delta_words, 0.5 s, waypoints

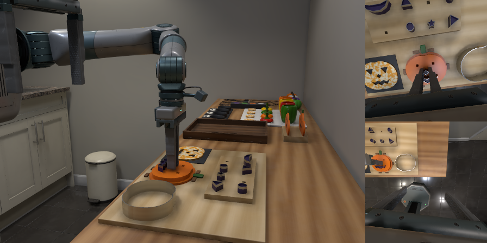R -231 49 542, 0 100 0, -40 0 -92, 128. L -30 306 824, 0 100 0, -25 0 -97, 16. Base. Camera 352, 0 22 98, 100 1 0

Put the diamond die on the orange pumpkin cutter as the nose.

R right 0 L up 2 open 15 B500500500
